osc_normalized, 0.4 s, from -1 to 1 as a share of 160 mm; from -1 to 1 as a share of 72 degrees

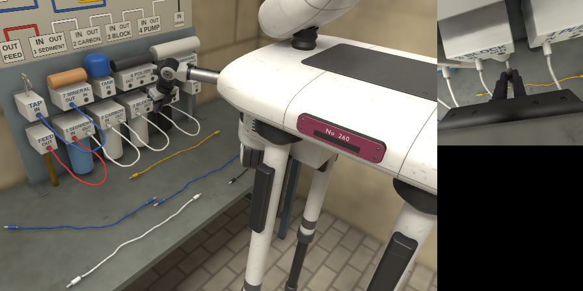R 848 -122 218, 43 0 -90, -2 -100 0, 13. Base. Camera -154 637 855, 54 -63 -55, -74 -67 3

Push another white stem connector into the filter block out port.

[0.080, 0.047, -0.038, 0.000, 0.000, 0.000, 0.99, 0.000, 0.000, 0.000]
